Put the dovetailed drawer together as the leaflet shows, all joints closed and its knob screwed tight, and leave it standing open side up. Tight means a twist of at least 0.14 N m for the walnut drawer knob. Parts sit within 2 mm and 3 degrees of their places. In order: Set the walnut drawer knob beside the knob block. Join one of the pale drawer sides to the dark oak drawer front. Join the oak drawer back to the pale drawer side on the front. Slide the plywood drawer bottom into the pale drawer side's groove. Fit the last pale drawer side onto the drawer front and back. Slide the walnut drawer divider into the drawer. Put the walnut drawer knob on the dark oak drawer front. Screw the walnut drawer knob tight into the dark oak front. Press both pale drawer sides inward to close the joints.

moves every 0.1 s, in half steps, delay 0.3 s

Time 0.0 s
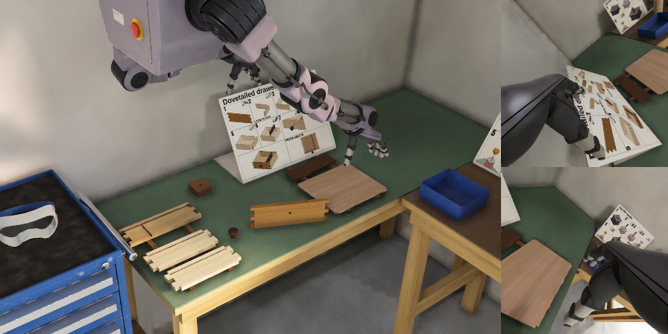C533 R588767677500600500580500559096t515488623i526605624m505606625r484606622l460602603e534673603 L496739742500600500420500441096t515512623i526395624m505394625r484394622l460398603e419693671

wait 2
Rr501490501l500498501
Rr504458494l505476507
Rr505436467l511447495
Rr504447447l512439467
Rr501476456l508460453
Rr500496477l502488464
Rr500499493l499501484
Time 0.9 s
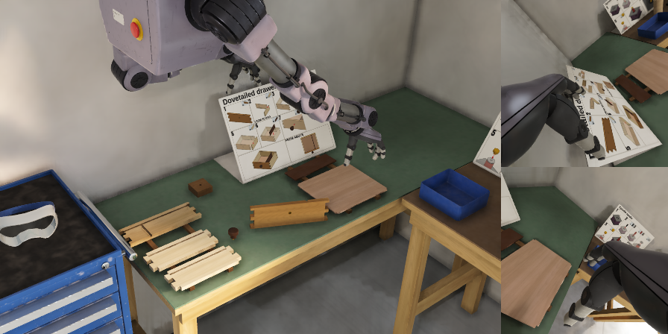C533 R588767677500600500580500559096t515488623i526605624m505606625r488551605l469563607e534673603 L496739742500600500420500441096t515512623i526395624m505394625r484394622l460398603e419693671

Rr500500495l500501494
hold
R502498504503500497500
R503494512506500493500r500500499
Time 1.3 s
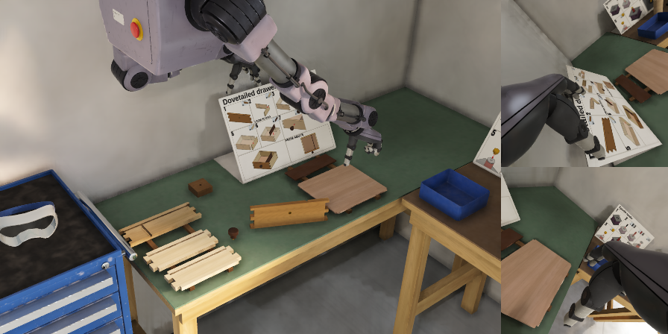C533 R588767677500600500580500559096t515488623i526605624m505606625r489540570l473538563e534673603 L496739742500600500420500441096t515512623i526395624m505394625r484394622l460398603e419693671

R504490520510498489500
R506484528517496484500
R506478534522496480500
R504472540527494477500
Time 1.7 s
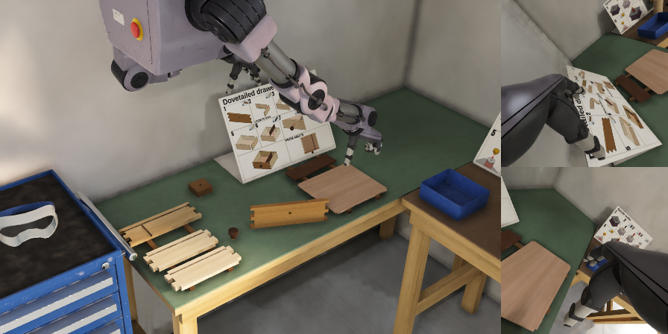C533 R588766679503600503580496559096t515488623i526605624m505606625r489540566l473538560e533674603 L496739741500600500420500441096t515512623i526395624m505394625r484394622l460398603e419693671

R504458550534492472500
R501448552539490468500
R495434554544486466500
R492422551546480465500
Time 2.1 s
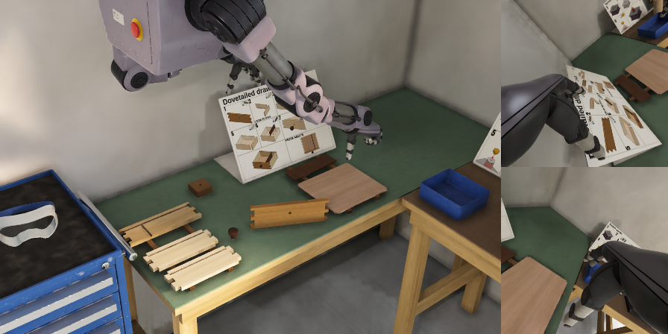C533 R590762686515598516577478560096t515488623i526605624m505606625r489540566l473538560e531676603 L496739742500600500420500441096t515512623i526395624m505394625r484394622l460398603e419693671

R488418542545472468500
R484422533539468470500
R479430522531462476500
R480444509522462480500
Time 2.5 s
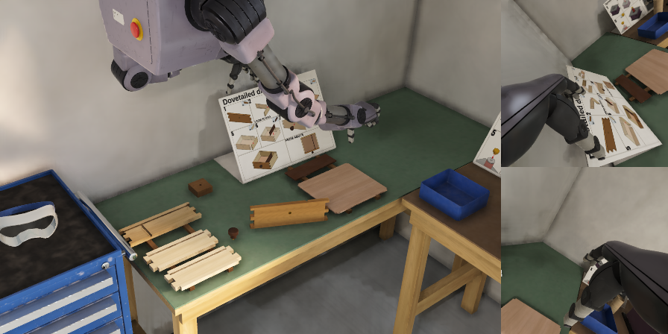C533 R590748698533583545562445556096t515488623i526605624m505606625r489540566l473538560e526679602 L496739742500600500420500441096t515512623i526395624m505394625r484394622l460398603e419693671

R480456500513460484500
R481470491503460488500
R481482482493460494500
R486494471486462497500
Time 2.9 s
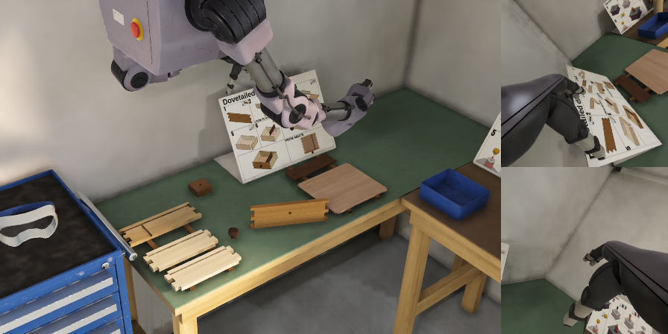C533 R586733704532563571535423553096t515488623i526605624m505606625r489540566l473538560e523681599 L496739742500600500420500441096t515512623i526395624m505394625r484394622l460398603e419693671

R492502462476466500500
R499510452468470501500
R504516444463476505500
R514518435459484507500
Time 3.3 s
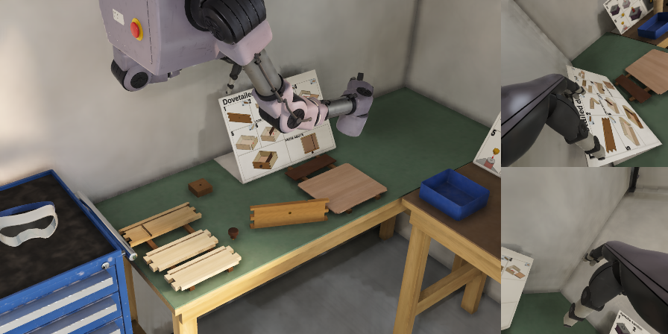C533 R582729701515564576515423562096t515488623i526605624m505606625r489540566l473538560e522683597 L496739742500600500420500441096t515512623i526395624m505394625r484394622l460398603e419693671

R520516430455494506500
R526512428455502506500
R530510424455508506500
R533506425457512506500
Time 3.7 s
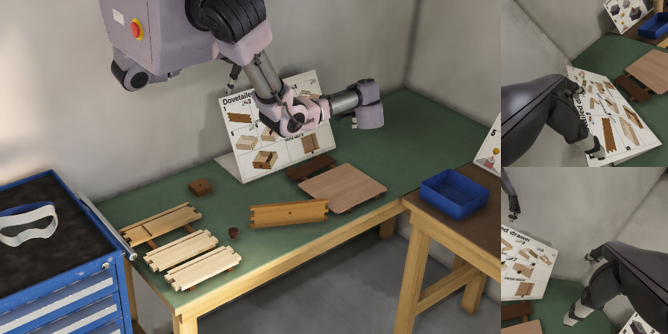C533 R582733687500583556504444583096t515488623i526605624m505606625r489540566l473538560e522685593 L496739741500600500420500441096t515512623i526395624m505394625r484394622l460398603e419693671

R534500427458516503500
R533494431462520503500
R530492437468520501500
R525492446474520500500
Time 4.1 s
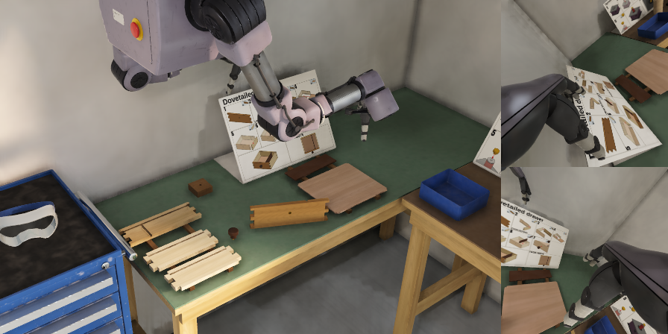C533 R587735672498595532510468594096t515488623i526605624m505606625r489540566l473538560e521686591 L496739741500600500420500441096t515512623i526395624m505394625r484394622l460398603e419693671

R520492455478518501500
R515492465483514501500
R513492475488510498500
R507496486493506499500
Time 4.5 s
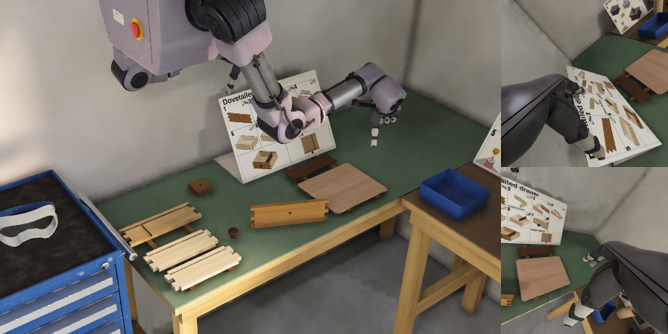C533 R594734657500600508526493596096t515488623i526605624m505606625r489540566l473538560e521687590 L496739742500600500420500441096t515512623i526395624m505394625r484394622l460398603e419693671

hold
R500500500
hold
hold
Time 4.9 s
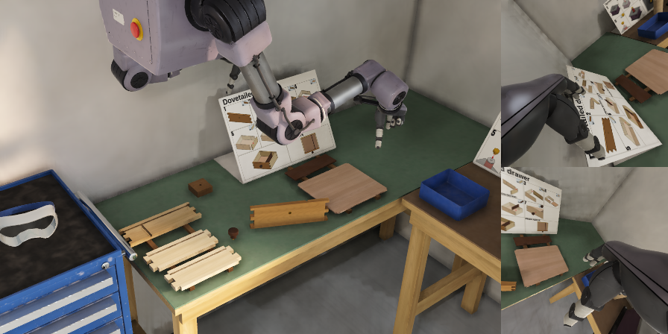C533 R596732652500600500532500595096t515488623i526605624m505606625r489540566l473538560e521687589 L496739741500600500420500441096t515512623i526395624m505394625r484394622l460398603e419693671

Rt500502501i500499501m500498500 L507492495500502500500t500499501i500501501m500502500r500502500l500501501
Rt500505501i500495501m500495500 L513480490498506501500t500495501i500505501m500505500r500505500l501504502
Rt500508501i499492501m500492500 L524462481497512499500t500492501i499508501m500508500r501508500l501506503
Rt500510501i499491500m500490500 L532448473496518500500t500490501i499509500m500510500r501510500l502507503
Rt500510500i499494499m500489500 L541430463496526500500t500489500i499506499m500511500r501511500l501506503
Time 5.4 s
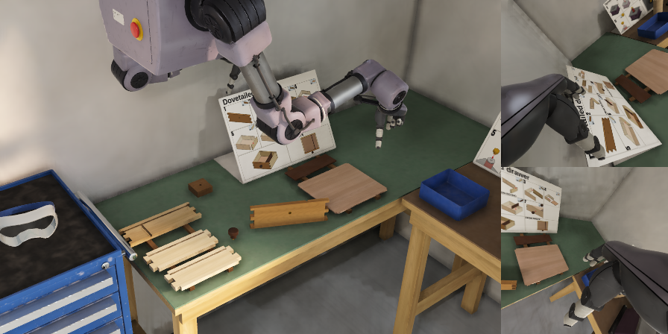C533 R596732652500600500532500595096t515489623i526604625m505605625r489540566l473538560e521687590 L497738741500600500419500441096t515511623i526396625m505395625r484395622l460399604e420693671

Rt500511500m500489500 L545420459496530500500t500489500m500511500r501511500l501506502
Rt500511500i500496499m500489500 L543412453497534499500t500489500i500504499m500511500r501511500l501506502
Rt500511500i499493499m500489500 L537410449497536499500t500489500i499507499m500511500r501511500l502508502
Rt500511500i499491500m500488500 L530410448500538500500t500489500i499509500m500512500r501511500l502509501
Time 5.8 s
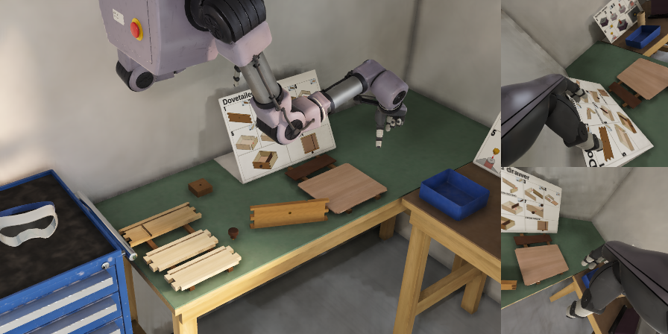C533 R596732652500600500532500595077t515501624i525592626m505593625r489540566l473538560e521687590 L504727735500600498411499454076t515499624i525408626m505407625r485407622l462406607e425693671

Rt500504500i499490500m500495500 L524414450502536499500t500489500i499510500m500512500r501511500l502510501
Rt500503500i499495500m500495500 L517420453502534499500t500490500i499511500m500505500r500505500l502510500
Rt500503500i500495500 L511432460502530499500t500498500i499511500m500505500r500505500l502509500
Ri500496500 L505454472502522499500t500498500i500505500m500503500r500504500l501503500
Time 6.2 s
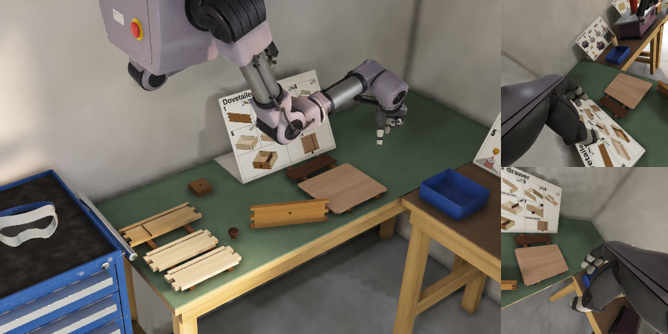C533 R596732652500600500532500595056t515512624i524586625m505581625r489540566l473538560e521687590 L510711726500600498404499474056t515487624i524415625m505419625r486419622l464415609e432693672

Rt500507499i500495499m500496499r500500499l500500499 L503470481500516500500t500498500i500504500l501503500
Rt499500500i500499500m500499500r500501500 L501486491t500492498i500503499
Rt499500500i500499500m500501500r500500501 Lt499500500i500502500l500500499
Rt500498500r500500501 L500500500500500500500t500498500i500502500m500501500l500501500
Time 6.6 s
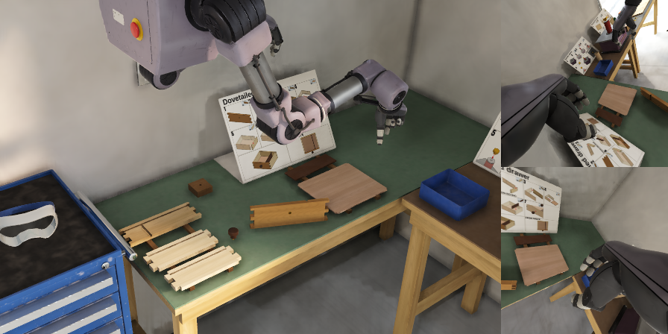C533 R596732652500600500532500595046t515516624i523578625m505576625r489540566l473538560e521687590 L513697718501600500400501494039t515481624i523427626m505427625r487427622l466426610e439692673

Rm500501500 L500500500t500502501i500500501
hold
Lt500501500i500499500
Lm500499500 B498498503
B496495509
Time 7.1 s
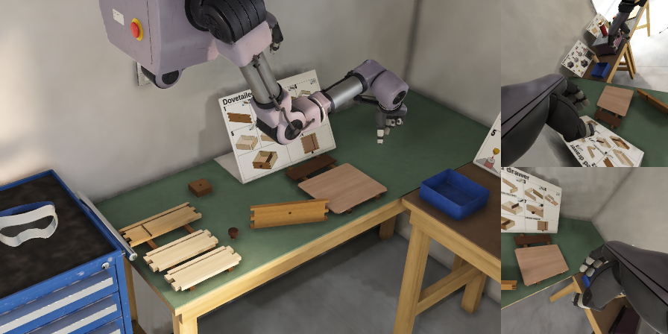C533 R596732652500600500532500595044t515517624i523576625m505576625r489540567l473538559e521687590 L513695716500600500400500498033t515477624i523429626m505429625r487429622l467428610e440692673

B492491517
B489487525
B486483532
B483479539
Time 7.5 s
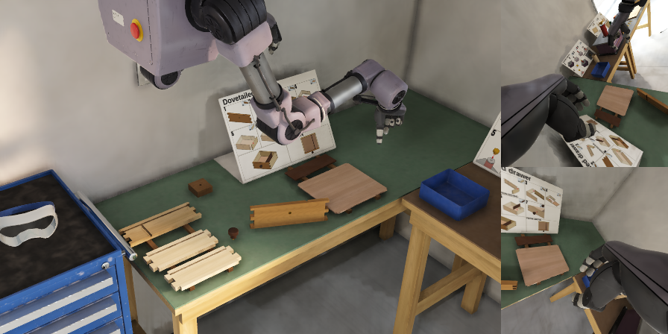C533 R595732653500600500531500595044t515517624i523576625m505576625r489540567l473538559e521687589 L511695716500600500400500496034t515478624i523428625m505428625r487429622l467428610e439692672

B481476544
B478473550
B476469557
B474466562
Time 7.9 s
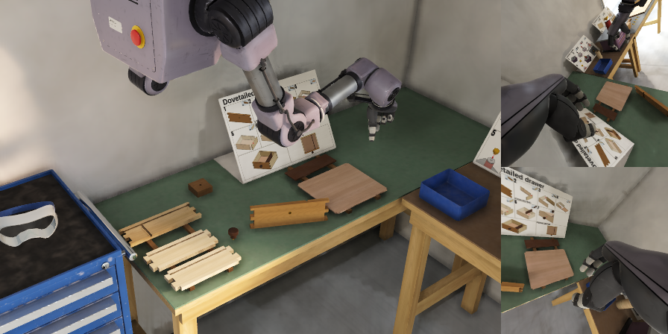C533 R589732656500600500521500598044t515517624i523576625m505576625r489540567l473538559e521687587 L499695711500600500401500486034t515478624i523428625m505428625r487429622l467428610e432692662

B471463569
R500500498 B469460573
B468458577
B468456579
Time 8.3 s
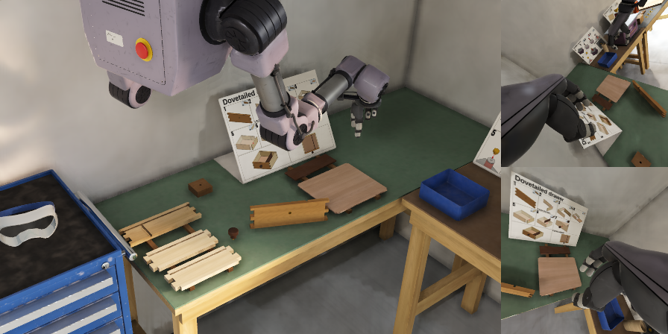C533 R576732662500600500502500600044t515517624i523576625m505576625r489540567l473538559e522687581 L477695699500600500405500468034t515478624i523428625m505428625r487429622l467428610e420692636

B466454582
B464452586
B464452588
B464451589
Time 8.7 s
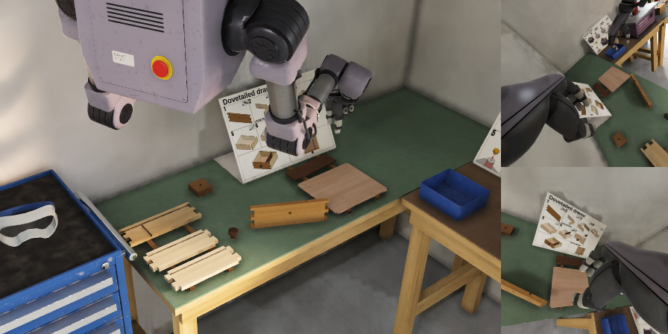C533 R562732666500600500483500599044t515517624i523576625m505576625r489540567l473538559e525687576 L458695683500600500413500450034t515478624i523428625m505428625r487429622l467428610e415692614

B464451589
B463449591
B463450591
B463450590
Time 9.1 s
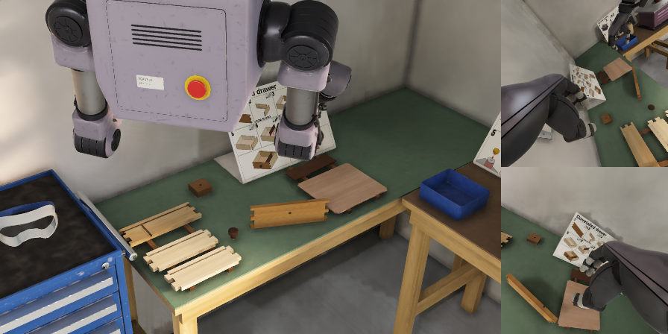C533 R543732666500600500459500591044t515517624i523576625m505576625r489540567l473538559e529687570 L438695657500600500428501430034t515478624i523428625m505428625r487429622l467428610e413692580

B464452588
B464452586
B466455582
B467456579
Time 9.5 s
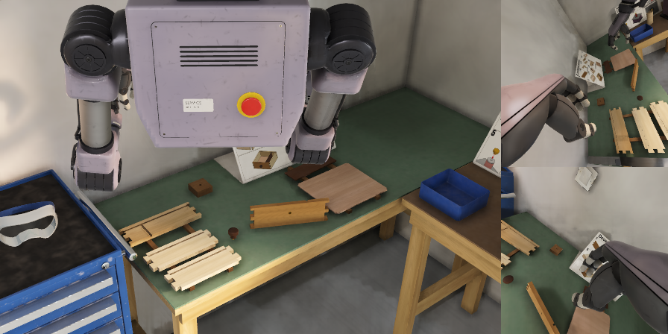C533 R522732660500600500435500576044t515517624i523576625m505576625r489540567l473538559e537687564 L424695622500600500451500413034t515478624i523428625m505428625r487429622l467428610e424692537

B469459574
B470461570
B472465565
B474467562
